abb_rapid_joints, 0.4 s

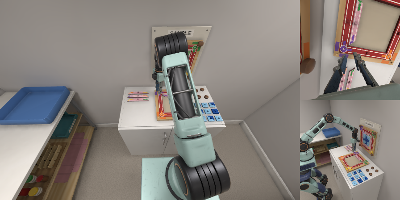R joints -13 53 -13 75 12 56 61, 614 51 879, -6 -2 -100, -89 -45 6, 28. Torso joints 378. Base. Camera -4 133 1509, 63 -1 -77, -2 -100 0
MoveAbsJ [-13.3,53.1,-13.2,75.4,11.7,56.4,61.4], vmax, fine, tool0;
g_MoveTo 27.5;
Set_torso [377.7];
Set_base [0.0,0.0,0.0];

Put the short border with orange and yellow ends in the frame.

MoveAbsJ [-17.8,56.9,-7.0,66.9,6.4,58.2,47.3], vmax, fine, tool0;
